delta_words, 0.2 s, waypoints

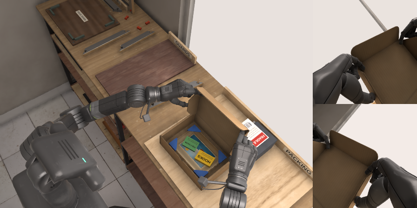R 284 934 465, 25 56 79, 20 -83 52, 43, tips 14 6 123, 14 86 125, 6 43 74, -10 40 66, -21 40 59. L 145 935 643, 83 56 4, -56 83 -6, 44, tips 14 -6 124, 15 -87 125, 6 -43 74, -10 -40 66, -21 -39 59. Base. Camera 1158, 0 83 55, 100 0 0

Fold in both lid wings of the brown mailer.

R left 5 down 2 away 6 tipaway 4 cw 7 tipleft 3 open 1t505499501i500501499m500499500r500500500l500500500 L right 4 down 2 near 5 tipnear 4 ccw 7 tipright 3 open 1t506500500i500500500m500500500r500500500l500500500 B500500500
